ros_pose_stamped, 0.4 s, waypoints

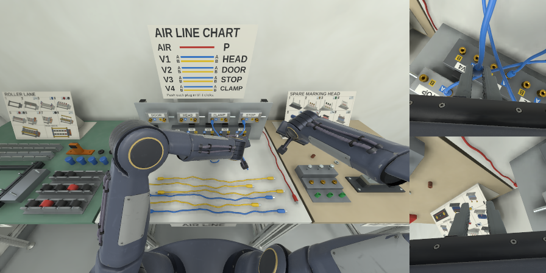R 507 -385 208, 57 -36 -74, 61 78 9, 25. L 544 -173 136, 74 -29 -61, 0 91 -42, 14. Base. Camera 55 -3 626, 74 -1 -67, -1 -100 0
right_pose: {position: {x: 0.5073, y: -0.3852, z: 0.2077}, orientation: {x: 0.320, y: 0.876, z: -0.076, w: 0.353}}
right_gripper: {position: 0.0248}
left_pose: {position: {x: 0.5443, y: -0.1727, z: 0.1365}, orientation: {x: -0.086, y: 0.893, z: -0.198, w: 0.394}}
left_gripper: {position: 0.0141}
base: {forward: 0.0000, left: 0.0000, turn_left: 0.000}

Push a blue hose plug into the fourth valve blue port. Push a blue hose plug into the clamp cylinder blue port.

right_pose: {position: {x: 0.5026, y: -0.4021, z: 0.2065}, orientation: {x: 0.335, y: 0.872, z: -0.083, w: 0.347}}
left_pose: {position: {x: 0.6082, y: -0.1970, z: 0.0848}, orientation: {x: -0.084, y: 0.893, z: -0.199, w: 0.395}}
left_gripper: {position: 0.0000}
base: {forward: 0.0001, left: 0.0000, turn_left: 0.000}
